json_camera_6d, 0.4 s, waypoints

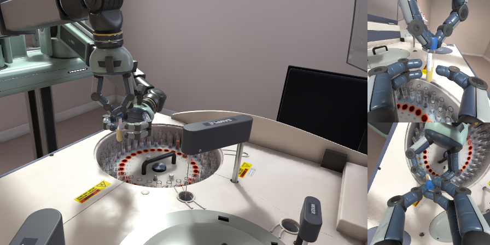R -154 -29 671, 1 89 46, 99 -7 12, 0, tips 0 -10 145, 12 13 147, -12 -4 141. L -155 20 693, -26 36 -89, -96 -18 21, 23, tips 0 21 130, 12 -19 131, -12 -19 131. Camera 388, 8 -92 -40
{"right": {"position": [-0.154, -0.029, 0.671], "rotation": [-0.138, -0.454, 0.880, 0.990, -0.068, 0.120], "gripper": 0.000, "thumb": [0.000, -0.010, 0.145], "index": [0.012, 0.013, 0.147], "middle": [-0.012, -0.004, 0.141]}, "left": {"position": [-0.155, 0.020, 0.693], "rotation": [0.079, -0.914, -0.397, -0.961, -0.176, 0.213], "gripper": 0.023, "thumb": [0.000, 0.021, 0.130], "index": [0.012, -0.019, 0.131], "middle": [-0.012, -0.019, 0.131]}}

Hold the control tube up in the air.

{"right": {"position": [-0.153, -0.029, 0.671], "rotation": [-0.137, -0.453, 0.881, 0.991, -0.068, 0.119], "gripper": 0.000, "thumb": [0.000, 0.009, 0.135], "index": [0.012, -0.016, 0.130], "middle": [-0.012, -0.010, 0.137]}, "left": {"position": [-0.155, 0.020, 0.693], "rotation": [0.079, -0.914, -0.397, -0.961, -0.175, 0.213], "gripper": 0.024, "thumb": [0.000, 0.021, 0.130], "index": [0.012, -0.020, 0.131], "middle": [-0.012, -0.020, 0.131]}}
